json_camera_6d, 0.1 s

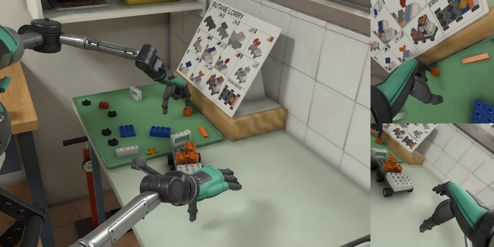R 57 174 932, 20 65 74, 68 -63 37, 96, tips 15 -12 123, 21 106 124, 4 106 125, -13 107 122, -28 104 102. L -29 -57 1369, -1 87 50, -79 30 -53, 53, tips 15 0 124, 15 -93 126, 6 -44 74, -10 -40 66, -22 -39 59. Base. Camera 674, 1 -87 -49
{"right": {"position": [0.057, 0.174, 0.932], "rotation": [-0.702, -0.428, 0.570, 0.683, -0.633, 0.365], "gripper": 0.096, "thumb": [0.015, -0.012, 0.123], "index": [0.021, 0.106, 0.124], "middle": [0.004, 0.106, 0.125], "ring": [-0.013, 0.107, 0.122], "little": [-0.028, 0.104, 0.102]}, "left": {"position": [-0.029, -0.057, 1.369], "rotation": [0.610, 0.401, -0.684, -0.793, 0.296, -0.533], "gripper": 0.053, "thumb": [0.015, 0.000, 0.124], "index": [0.015, -0.093, 0.126], "middle": [0.006, -0.044, 0.074], "ring": [-0.010, -0.040, 0.066], "little": [-0.022, -0.039, 0.059]}, "base": [0.000, 0.000, 0.000]}

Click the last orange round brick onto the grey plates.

{"right": {"position": [0.057, 0.174, 0.932], "rotation": [-0.702, -0.428, 0.570, 0.683, -0.633, 0.365], "gripper": 0.096, "thumb": [0.015, -0.012, 0.123], "index": [0.021, 0.106, 0.124], "middle": [0.004, 0.106, 0.125], "ring": [-0.013, 0.107, 0.122], "little": [-0.028, 0.104, 0.102]}, "left": {"position": [-0.029, -0.054, 1.370], "rotation": [0.609, 0.402, -0.684, -0.793, 0.297, -0.531], "gripper": 0.053, "thumb": [0.016, -0.001, 0.124], "index": [0.015, -0.093, 0.125], "middle": [0.006, -0.044, 0.074], "ring": [-0.010, -0.040, 0.066], "little": [-0.021, -0.039, 0.059]}, "base": [0.000, 0.000, 0.000]}
